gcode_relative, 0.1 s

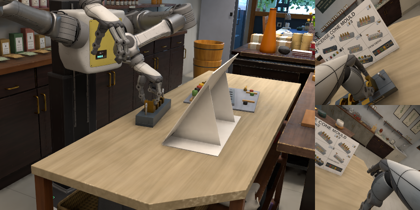R 561 -451 1144, 0 0 -100, 100 0 0, 104, tips 9 -10 133, 25 112 135, 6 113 135, -11 113 131. L 524 -186 926, 0 0 -100, -94 -33 0, 18, tips 15 -26 134, 17 -73 136, 7 -49 68, -11 -47 60. Base. Camera 1300 -1254 1337, -54 78 -31, 81 58 4

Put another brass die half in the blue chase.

T2 G91 G1 X0.2 Y0.1 Z-2.9 A0.0 B0.0 C0.0 S3.4
